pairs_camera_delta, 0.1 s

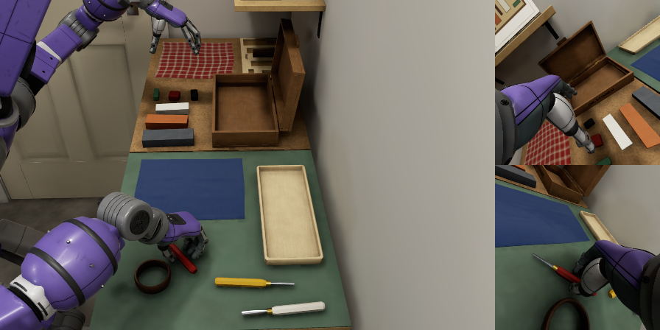R -139 179 959, -2 75 66, 74 -43 52, 22, tips 15 28 125, 21 65 125, 4 65 125, -12 63 122. L -199 -315 1267, -2 75 66, -100 1 -3, 96, tips 15 12 123, 21 -106 124, 4 -106 125, -13 -107 122. Base. Camera 1634, 2 -75 -66

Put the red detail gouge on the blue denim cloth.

R: position x=+0 y=+1 z=+1 rotation rx=+0.1 ry=+0.0 rz=+0.0 grip=-9 thumb thumb_x=+0 thumb_y=+7 thumb_z=-1 index index_x=+0 index_y=-5 index_z=+0 middle middle_x=+0 middle_y=-5 middle_z=+0 ring ring_x=+0 ring_y=-6 ring_z=+0 | L: position x=+0 y=+0 z=+0 | base forward=+0 left=+0 turn_left=+0.0
